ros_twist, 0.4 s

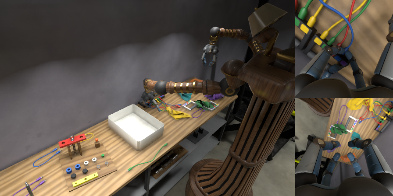R 536 -125 486, 0 0 -100, 98 -20 0, 44, tips 0 -32 178, 31 0 179, 0 31 178, -32 0 179. L 807 304 24, 2 -15 -99, -99 -14 0, 163, tips 0 148 155, 9 1 176, 0 -34 132, -13 6 178. Base. Camera -480 1331 1170, 66 -52 -54, -59 -81 5

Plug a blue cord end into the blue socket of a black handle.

right_twist: {linear: {x: 0.001, y: 0.000, z: 0.000}, angular: {x: 0.00, y: 0.00, z: 0.00}}
right_gripper: {position: 0.044}
right_thumb: {thumb_x: 0.000, thumb_y: 0.000, thumb_z: 0.000}
right_index: {index_x: 0.000, index_y: 0.000, index_z: 0.000}
right_middle: {middle_x: 0.000, middle_y: 0.000, middle_z: 0.000}
right_ring: {ring_x: 0.000, ring_y: 0.000, ring_z: 0.000}
left_twist: {linear: {x: -0.033, y: -0.004, z: -0.001}, angular: {x: 0.00, y: 0.00, z: 0.00}}
left_gripper: {position: 0.163}
left_thumb: {thumb_x: 0.000, thumb_y: 0.000, thumb_z: 0.000}
left_index: {index_x: 0.000, index_y: 0.000, index_z: 0.000}
left_middle: {middle_x: 0.000, middle_y: 0.000, middle_z: 0.000}
left_ring: {ring_x: 0.000, ring_y: 0.000, ring_z: 0.000}
cmd_vel: {linear: {x: 0.001, y: 0.000}, angular: {z: -0.002}}
